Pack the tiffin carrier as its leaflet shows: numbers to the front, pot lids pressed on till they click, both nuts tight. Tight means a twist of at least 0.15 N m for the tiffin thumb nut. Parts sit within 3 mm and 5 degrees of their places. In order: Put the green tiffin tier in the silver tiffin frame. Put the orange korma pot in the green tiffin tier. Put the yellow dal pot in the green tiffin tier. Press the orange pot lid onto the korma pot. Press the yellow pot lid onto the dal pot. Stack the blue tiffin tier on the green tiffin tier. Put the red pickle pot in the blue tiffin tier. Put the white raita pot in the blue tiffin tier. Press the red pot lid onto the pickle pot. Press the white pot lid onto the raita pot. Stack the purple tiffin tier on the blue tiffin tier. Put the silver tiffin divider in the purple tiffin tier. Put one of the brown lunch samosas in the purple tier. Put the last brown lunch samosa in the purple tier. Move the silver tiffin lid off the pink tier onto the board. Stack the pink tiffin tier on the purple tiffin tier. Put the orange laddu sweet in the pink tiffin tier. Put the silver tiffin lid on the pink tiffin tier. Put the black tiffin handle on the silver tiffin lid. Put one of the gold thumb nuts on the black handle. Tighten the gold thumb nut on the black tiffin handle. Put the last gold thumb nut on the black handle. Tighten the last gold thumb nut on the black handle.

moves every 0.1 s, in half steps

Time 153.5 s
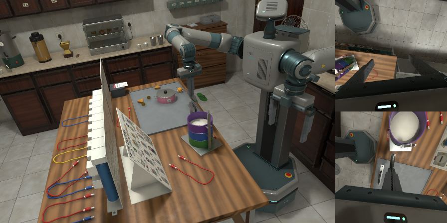C533 R518678566501600500407501464002e500609651 L600660441500600500550500413128e683588463

R514374424499490501500
R516384417500490500500
R518400404500490500500
R520430389500488500500
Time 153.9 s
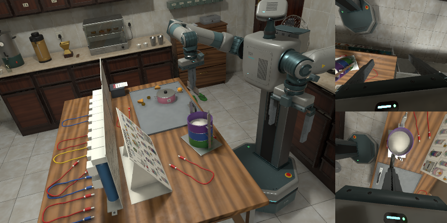C533 R520660552501600501409501459002e505600638 L600660441500600500550500413128e682588463

R522458373499488501500
R523490366499486501500e544500366
R523512366499486501500
R519546392499488501500
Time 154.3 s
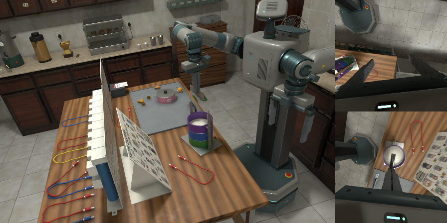C533 R524658531501600501412501452002e512599617 L600660441500600500550500413128e682588463

R511586432
R505616470
R500628494
R500612503497500500500
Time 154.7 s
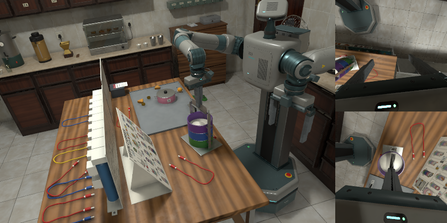C533 R524676524500600501413501450002e512607609 L600660441500600500550500413128e682588463

R501586504
R503556503
hold
R501512501
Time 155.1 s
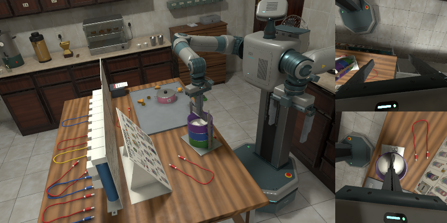C533 R525685524500600500413500450002e510614609 L600660441500600500550500413128e683588463

hold
hold
hold
R501506504
R503518506
